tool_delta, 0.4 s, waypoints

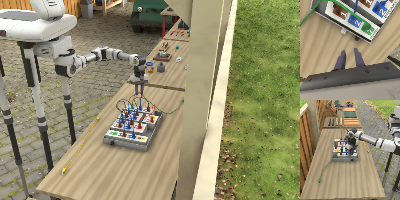R -54 900 1726, 0 100 -9, -90 -4 -43, 26. Base. Camera 1026, 1 48 88, 100 -2 0

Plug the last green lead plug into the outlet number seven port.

R505453501506518450500 B500500500
